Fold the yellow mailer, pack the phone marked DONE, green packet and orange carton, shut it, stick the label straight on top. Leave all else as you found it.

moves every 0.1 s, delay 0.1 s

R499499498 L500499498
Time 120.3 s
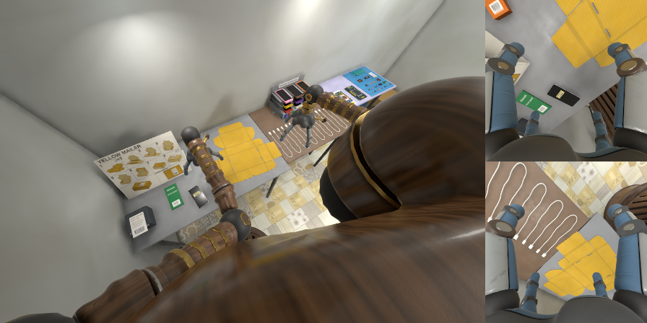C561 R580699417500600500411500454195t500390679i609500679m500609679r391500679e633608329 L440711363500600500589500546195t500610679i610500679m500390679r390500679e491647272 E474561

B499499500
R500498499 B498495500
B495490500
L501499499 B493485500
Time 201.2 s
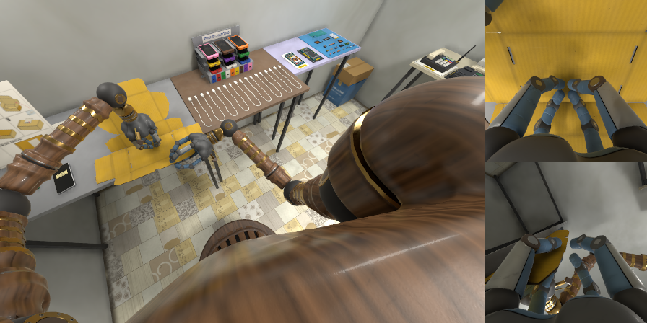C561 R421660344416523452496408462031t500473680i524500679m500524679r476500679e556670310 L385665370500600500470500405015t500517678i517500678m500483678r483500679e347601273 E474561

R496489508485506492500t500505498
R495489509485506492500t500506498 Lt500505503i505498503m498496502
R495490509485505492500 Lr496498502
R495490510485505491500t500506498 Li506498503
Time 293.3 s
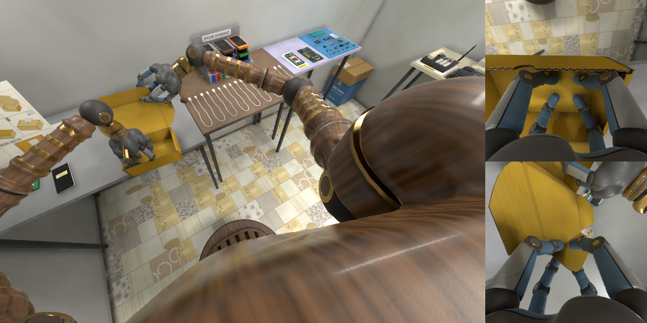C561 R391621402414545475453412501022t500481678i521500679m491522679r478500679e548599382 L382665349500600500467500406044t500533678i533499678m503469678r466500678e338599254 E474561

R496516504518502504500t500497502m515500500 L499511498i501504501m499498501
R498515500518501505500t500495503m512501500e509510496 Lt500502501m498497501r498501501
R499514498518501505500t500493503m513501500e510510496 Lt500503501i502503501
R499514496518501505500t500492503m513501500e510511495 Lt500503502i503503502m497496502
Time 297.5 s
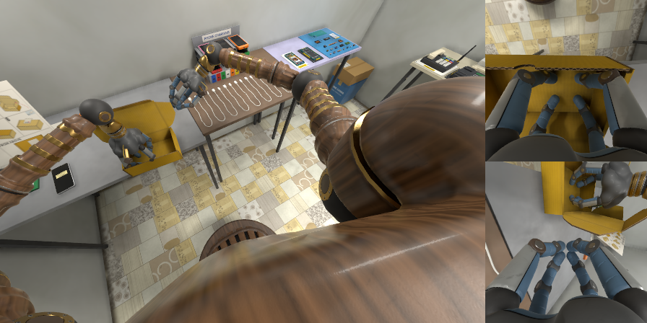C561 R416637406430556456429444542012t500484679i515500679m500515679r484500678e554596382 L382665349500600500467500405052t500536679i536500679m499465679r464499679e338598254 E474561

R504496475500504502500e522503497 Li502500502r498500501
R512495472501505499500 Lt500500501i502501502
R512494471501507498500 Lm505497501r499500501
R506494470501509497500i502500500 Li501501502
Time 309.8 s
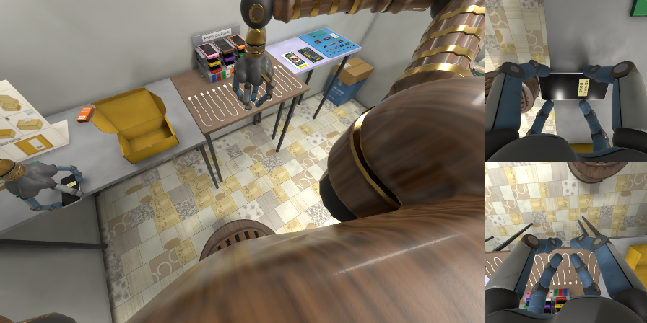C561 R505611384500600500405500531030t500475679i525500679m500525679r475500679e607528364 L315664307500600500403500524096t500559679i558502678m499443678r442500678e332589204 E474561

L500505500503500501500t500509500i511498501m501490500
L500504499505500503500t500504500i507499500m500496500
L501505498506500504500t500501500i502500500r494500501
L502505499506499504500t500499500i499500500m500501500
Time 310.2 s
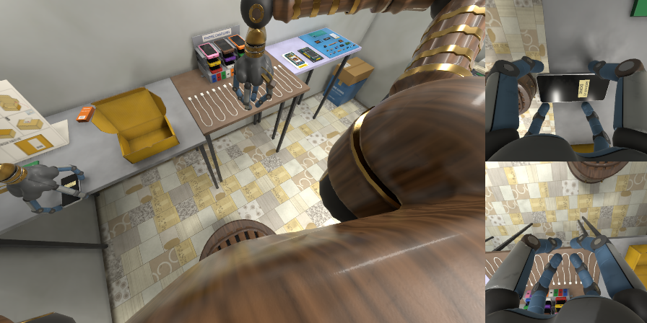C561 R505611384500600500405500531030t500475679i525500679m500525679r475500679e607528364 L315666307497600506403495523119t500569679i570500679m500431679r435500678e333591201 E474561

L501504500r494500501
Lr494500501
Lt500499500r493501501
Li499500500
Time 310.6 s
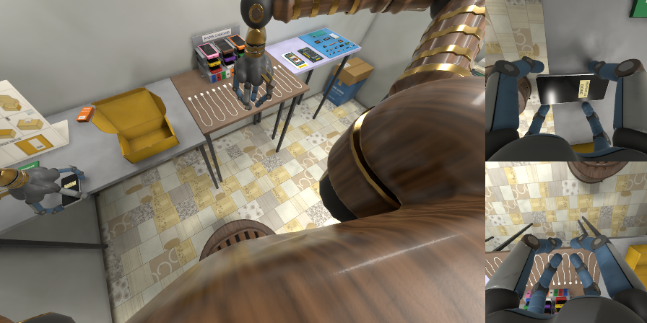C561 R505611384500600500405500531030t500475679i525500679m500525679r475500679e607528364 L315667307494599511403492522117t500568679i569500679m500432679r434499678e335593196 E474561

Lt500497500i497500500m500503500r500501501
Lt500492500i492500500m500508500r508500501
Lt500488500i488500500m500512500r512500501
Lt500488500i488500500m500512500
Lt500497500i502500500m500502500r512500500
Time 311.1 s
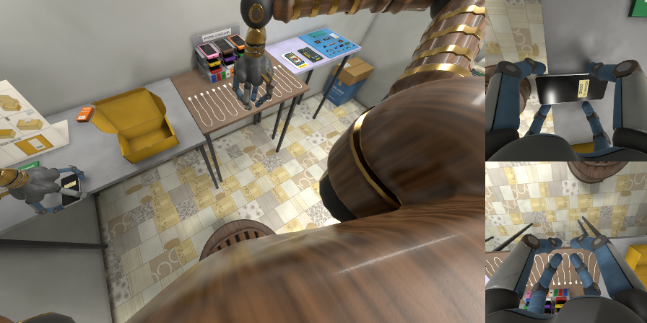C561 R505611384500600500405500531030t500475679i525500679m500525679r475500679e607528364 L315667307494599511403491522106t500563679i563500679m500438679r434500679e335593196 E474561

Lt500503500m500499500r508500500
Lt500497499i493499498m500506499r505500499
Lt500493498i487499497m500510498r507500498
Lt500492499
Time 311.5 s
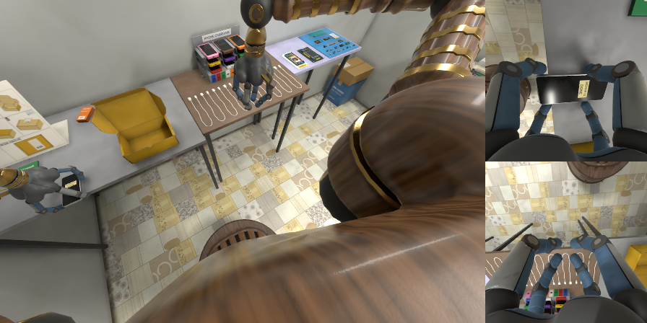C561 R505611384500600500405500531030t500475679i525500679m500525679r475500679e607528364 L315666308494599512403492522103t500561679i562500679m500438679r437500679e335594196 E474561

Li490500499r508500499
hold
Lm502509498
hold
L500503499498500499500
L500501500495500497500
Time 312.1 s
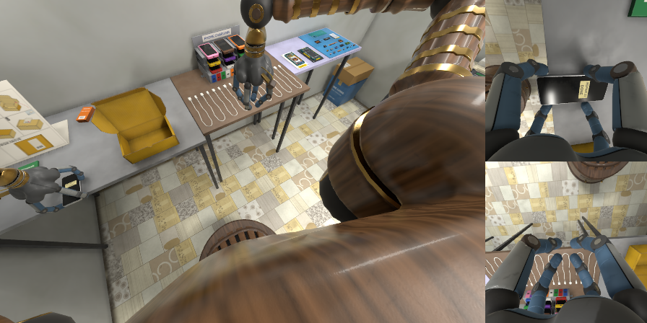C561 R505611384500600500405500531030t500475679i525500679m500525679r475500679e607528364 L315667307493599511403491522100t500558679i560501679m499439679r437500678e335593196 E474561

L499500501492500495500
L499499501491500495500t500495499i491498498
L500499501490500495500
L500498501490500494500
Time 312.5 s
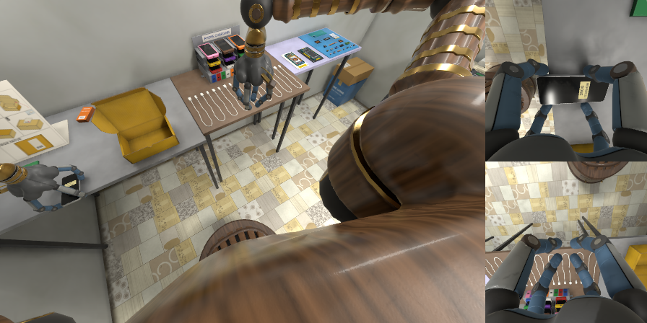C561 R505611384500600500405500531030t500475679i525500679m500525679r475500679e607528364 L315666308498600504403497523099t500558679i560501679m499440679r437499678e333591202 E474561

L500498501490500494500
L499497501490500494500i492497499r508503500
L499496501489500494500
hold
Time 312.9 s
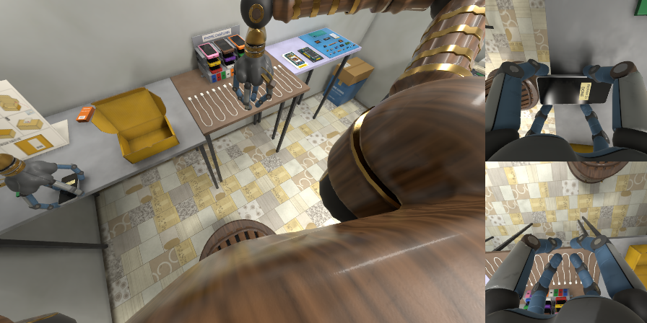C561 R505611384500600500405500531030t500475679i525500679m500525679r475500679e607528364 L314664308506599492403508522098t500557678i559502679m499440679r437498678e331588211 E474561

L501499500i492496499m504508499
L501500499498500499500
Li492495498r507505499
Lt500495499i491495498m505510498r510505499
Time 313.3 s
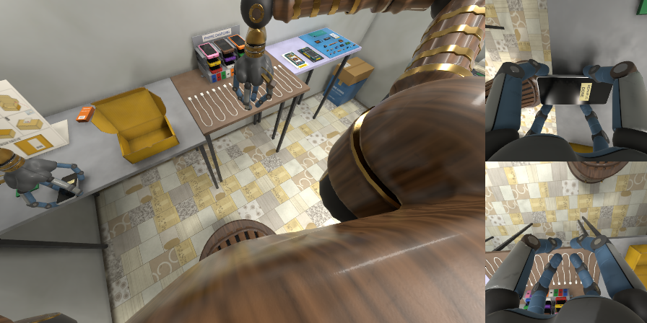C561 R505611383500600500405500531030t500475679i525500679m500525679r475500679e607528364 L315663308509599487403512522098t500557678i559502679m498440679r438498679e330586215 E474561

Lt500490498i484494496m505516496r516505497
Lt500488497i482494495m505519495r519505496
hold
Lr518506497
R501500499 Lt500489498
hold
L500498499
L500492499499499500500i482493496m507518496r518507497e498492506
L501484500499497500500
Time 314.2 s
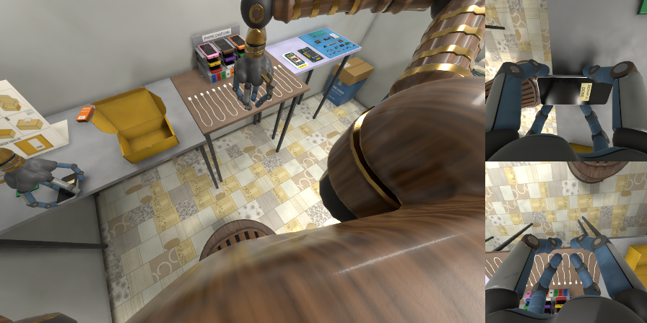C561 R505611383500600500405500531030t500475679i525500679m500525679r475500679e607528364 L315663308509599486403512522096t500557678i558502679m498441678r438498678e330586215 E474561

L501473500499492500500
L503468501500487501500i483492496r518508496
L509471504501484502500
L516478509500483502500
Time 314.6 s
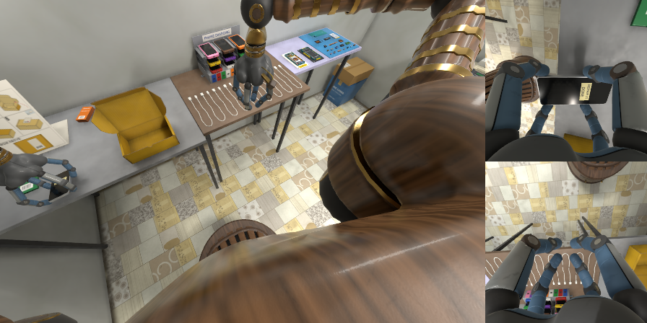C561 R505611383500600500405500531030t500475679i525500679m500525679r475500679e608528363 L315653308510599487401511510096t500557678i558501679m498441678r438498679e330581215 E474561

L523487513500482502500e499496511
L528492517501482502500i483491496m508518496r518508496
L531494518501483502500
L531495517500483502500
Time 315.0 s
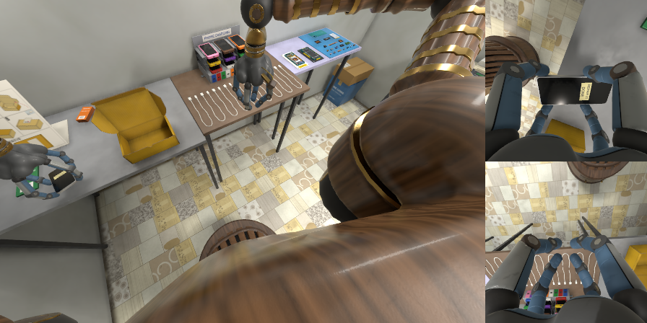C561 R505611383500600500405500531030t500475679i525500679m500525679r475500679e608528364 L324647314509599490402507483096t500557678i558501679m498441678r438499679e329580217 E474561

L530495517500482502500
L530494518501482501500i482490496m509518496r518509496e501503516
L530494517501482501500e501501517
L530494517501482502500e501501518
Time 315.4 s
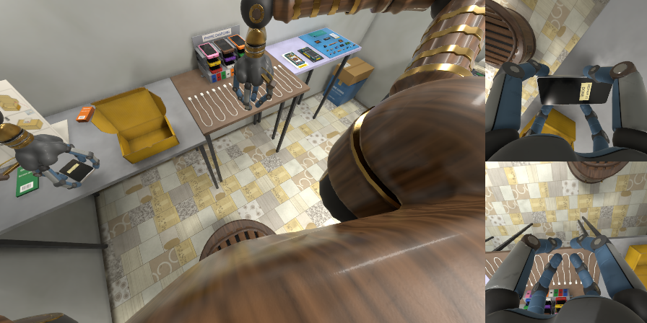C561 R505611383500600500405500531030t500475679i525500679m500525679r475500679e608528363 L337645322508599493410505457096t500557678i558501679m498441678r438499679e329582223 E474561

L530494517501483502500e502503520
L530494517501483502500e502501520
L531495518501482502500i482490495m510518496r518510496
L532495518501482502500
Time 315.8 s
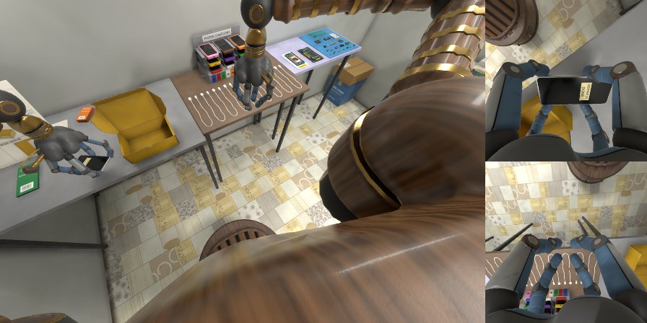C561 R505612383500600500405500531030t500475679i525500679m500525679r475500679e607528363 L350643330506600496425502434096t500557678i558501679m498441678r438499679e330582230 E474561

L533496520501484502500
L534497522501485501500e506501531
L536497524501485501500e508501535
L538498526501486502500i482489495m511518496r518511496e510501538
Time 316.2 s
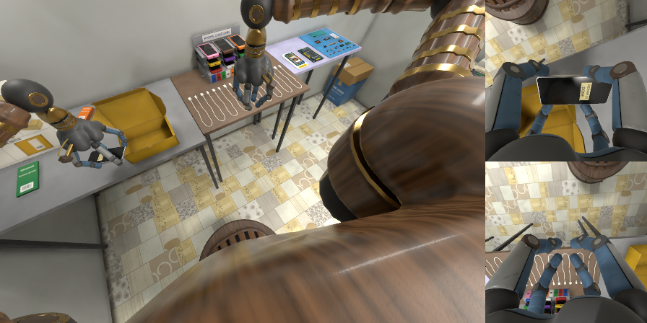C561 R505612383500600500405500531030t500475679i525500679m500525679r475500679e607528363 L364642340504600498445501417096t500557678i558501679m498441678r438499679e332583242 E474561

L541499528501487501500e513501542
L541499529500487501500e516501545
L538501531501488501500e518501544
L532502532501490501500
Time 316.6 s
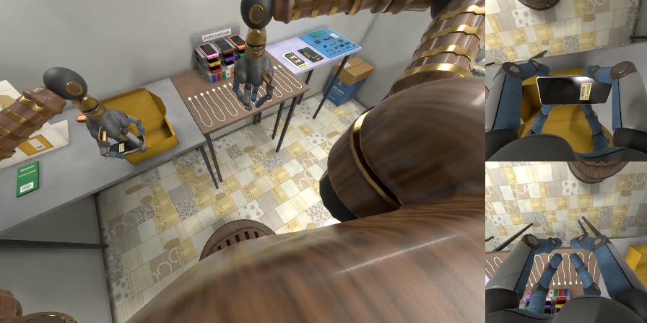C561 R505612383500600500405500531030t500475679i525500679m500525679r475500679e607528363 L382642353502600499464500407097t500557678i558501679m498441678r438499679e337583260 E474561

L515505535501493501500
L500507535501496501500
L495504522
hold
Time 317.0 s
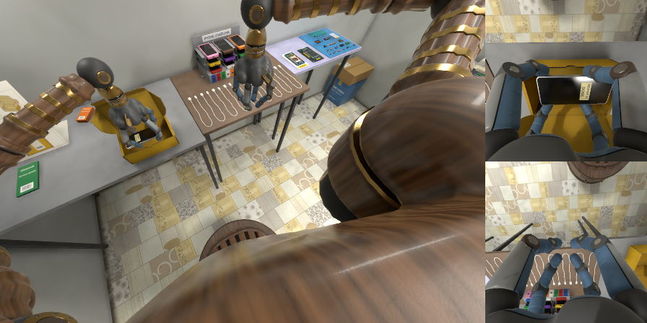C561 R505612383500600500405500531030t500475679i525500679m500525679r475500679e607528363 L389645369500600499476499403097t500557678i558501679m498441678r438499679e344584275 E474561

hold
hold
hold
hold
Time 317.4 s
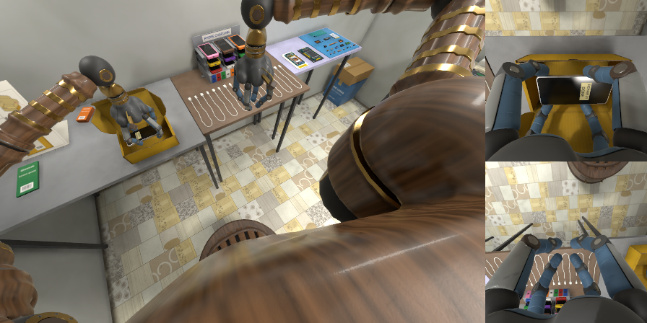C561 R505612383500600500405500531030t500475679i525500679m500525679r475500679e607528363 L388645371500600500476500403097t500557678i558501679m498441678r438499679e345584276 E474561

L499500499
L498499499
hold
hold
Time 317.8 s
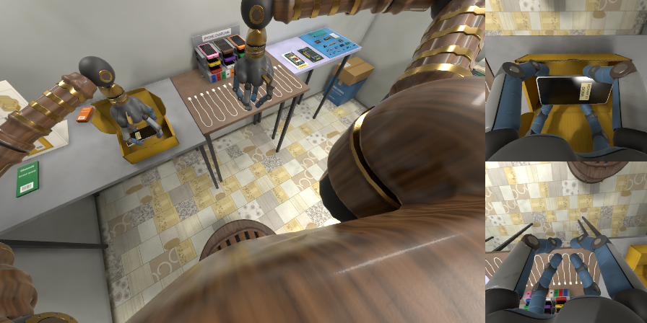C561 R505612383500600500405500531030t500475679i525500679m500525679r475500679e607528363 L388645371500600500475500403097t500557678i558501679m498441678r438499679e345584276 E474561

L500499498
hold
L498506502
L494518509e506506508
L493526511e507509508
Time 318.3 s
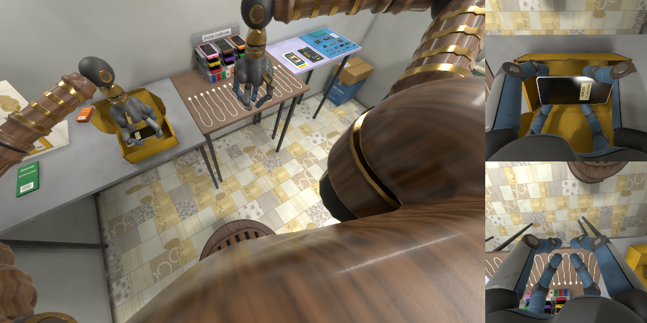C561 R505612383500600500405500531030t500475679i525500679m500525679r475500679e607528363 L388646371500600500475500403097t500557678i558501679m498441678r438499679e345584276 E474561

L496526507e506512505
L498523502e505512503
L499520500e504511502
L499515500e504508503
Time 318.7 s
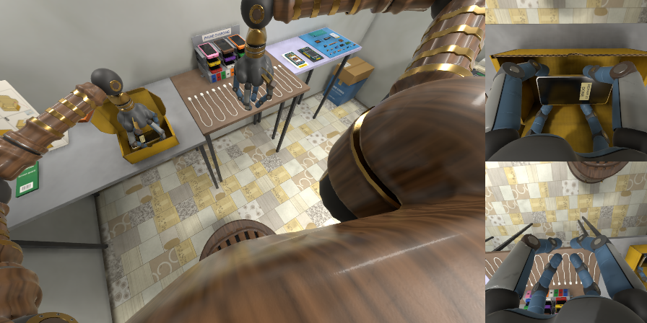C562 R505612383500600500405500531030t500475679i525500679m500525679r475500679e607528363 L386658375500600499475500403097t500557678i558501679m498441678r438499679e347589277 E474561

L500511500
L500507499
L500506499
L500504499
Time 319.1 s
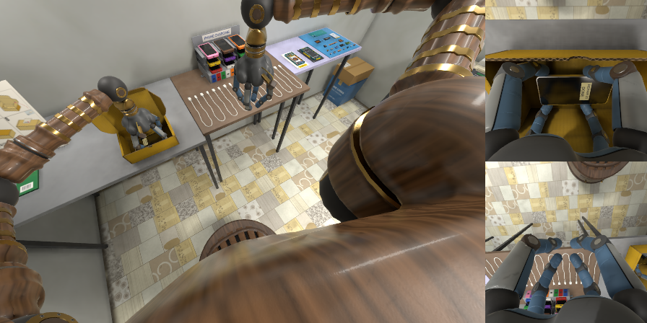C561 R505612383500600500405500531030t500475679i525500679m500525679r475500679e607528363 L385664375500600500475500403097t500557678i558501679m498441678r438499679e348592277 E474561

hold
hold
hold
L500499499
hold
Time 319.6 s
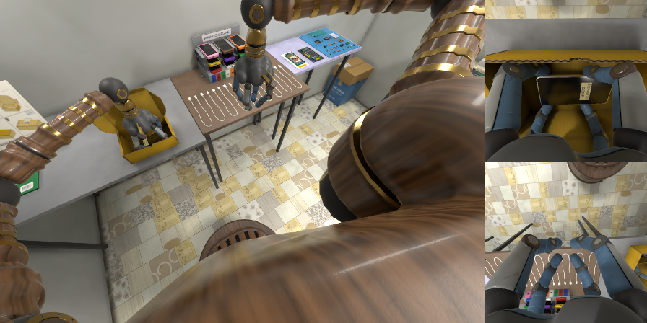C561 R505612383500600500405500531030t500475679i525500679m500525679r475500679e607528363 L385664375500600500475500403097t500557678i558501679m498441678r438499679e348592278 E474561

hold
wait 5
Lt499491498i488495497m507513497r513504497
Lt500498500i496498500m502504500r504502500
Lt500501500i501500500m500499500r499500500
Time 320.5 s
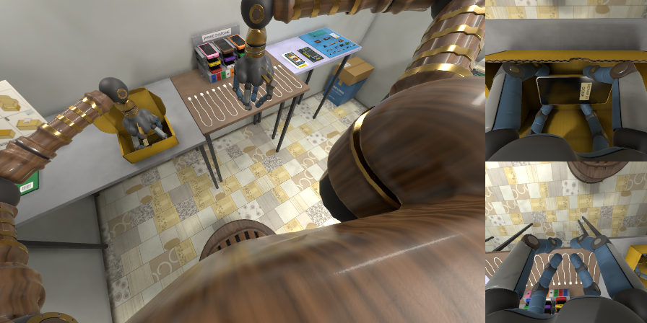C561 R505612383500600500405500531030t500475679i525500679m500525679r475500679e607528363 L385664375500600500475500403097t500557678i558501679m498441678r438499679e348592277 E474561

Lt500502500i501499500m500499500r499501500
Lt500502500i502499500m501498500r498501500
Lt500502500i503499500m501498500r498501500
Lt500506500i507499500m502494500r494501500
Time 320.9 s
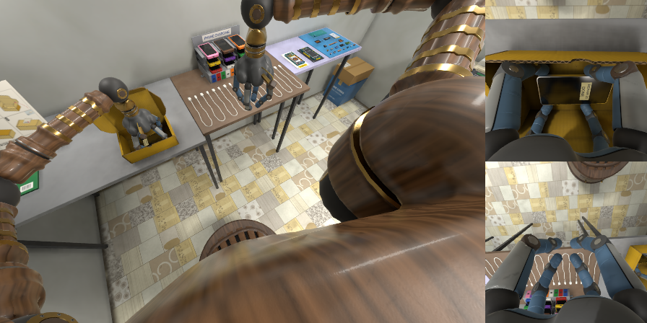C561 R505612383500600500405500531030t500475679i525500679m500525679r475500679e607528363 L385664375500600500475500403101t500560679i559502679m497439679r437498679e348592277 E474561

Lt500507500i508498500m502494500r494502500
Lt500505500i506498500m502495500
Li502499500r498501500
Lm501497500
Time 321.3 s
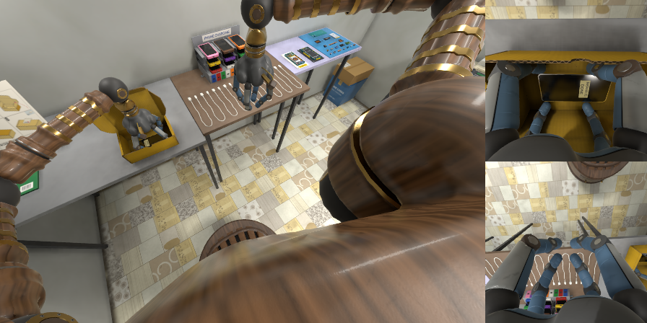C561 R505612383500600500405500531030t500475679i525500679m500525679r475500679e607528363 L385664375500600500475500403111t500566679i566500679m500435679r431500679e348592278 E474561

Li499500500
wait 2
L500499499t500501500r501500500
L500496499r502500500
L500493499r503500500
L499490499m499500500
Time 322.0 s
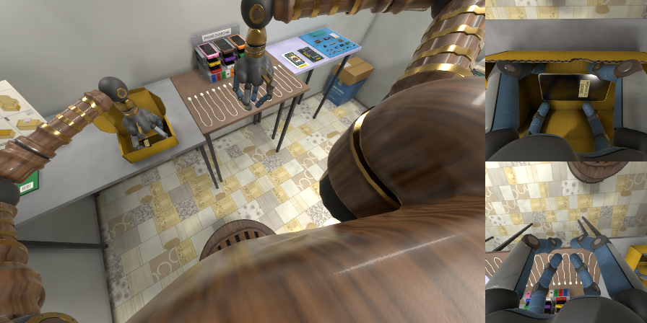C561 R505612383500600500405500531030t500475679i525500679m500525679r475500679e607528363 L385663375500600500475500403115t500566679i566500679m501432679r432500679e348592278 E474561

L499491498m499502500
L500494498t500499500
L500498499
Lm500501500
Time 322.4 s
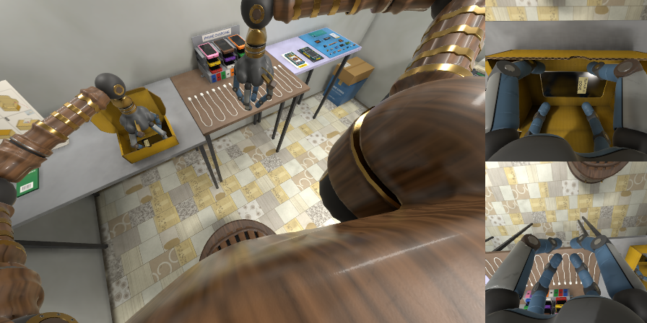C561 R505612383500600500405500531030t500475679i525500679m500525679r475500679e607528363 L385660375500600500475500403113t500566679i566500679m500433679r434500679e347591277 E474561

hold
L501495498t500497500i497500500m500503500r503500500
L501476495t500491500i491500500m500509500r509500500
L502458489t500488500i488500500m500512500r512500500e493479498
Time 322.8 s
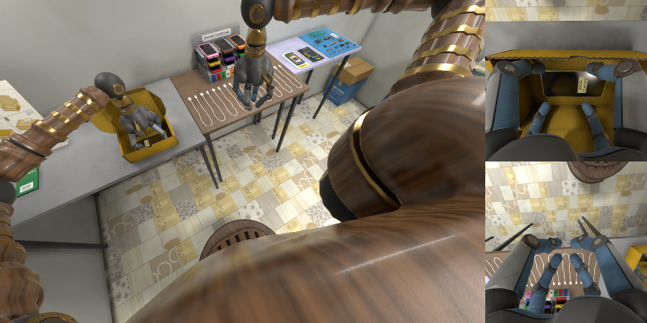C562 R505612383500600500405500531030t500475679i525500679m500525679r475500679e607528363 L386659375500600500475500403110t500564679i565500679m500435679r435500679e347590277 E474561

L504458476t500488500i488500500m500512500r512500500
L503468465t500506500i505500500m500495500r495500500
L494478460499504499500t500516500i514500500m500486500r486500500
L482487459499508499500t500522500i521500500m500479500r479500500
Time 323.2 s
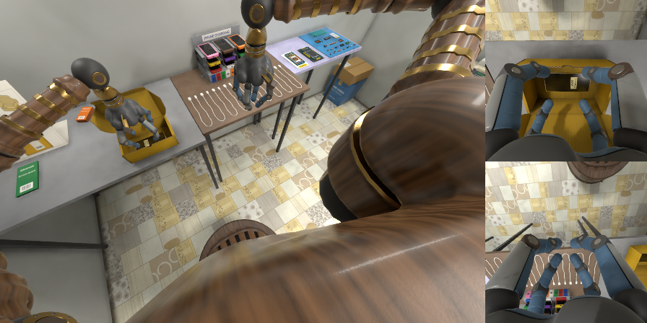C561 R505611383500600500405500531030t500475679i525500679m500525679r475500679e607528363 L386642364500600501474501403096t500558679i558500679m500442679r442500679e342583272 E474561

L469494461499512500500t500518500i519500500m500481500r481500500e482497460
L461498463499515500500r488500500e483497457
L458499465499516499500e485497456
L458500465499516499500e488497458
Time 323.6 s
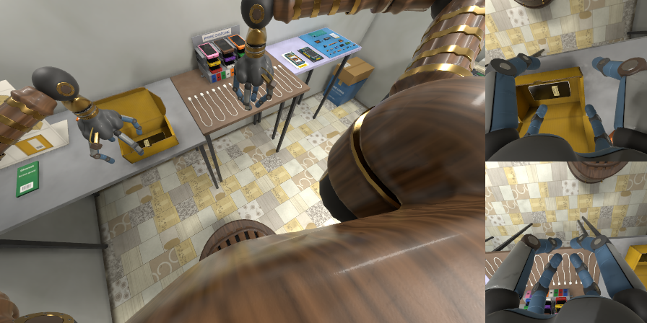C561 R505612383500600500405500531030t500475679i525500679m500525679r475500679e607528363 L373640347500600501456501410138t500579679i578500679m500422679r422500679e334582253 E474561

L458499465499515500500e490497458
L459498465500515501500e492496458
L459498465500516501500
L458499466499516500500
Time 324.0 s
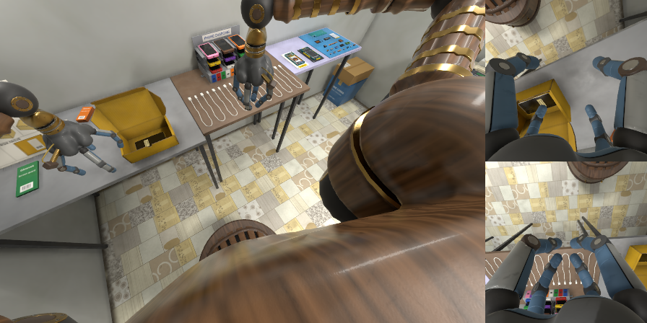C561 R505611383500600500405500531030t500475679i525500679m500525679r475500679e608528363 L354640332500600501435501424139t500579679i580500679m500420679r421500679e330581233 E474561

L458499468499515500500
L458500471500515501500e499494470
L457500476500515501500e500494475
L455501480499516500500e500494483
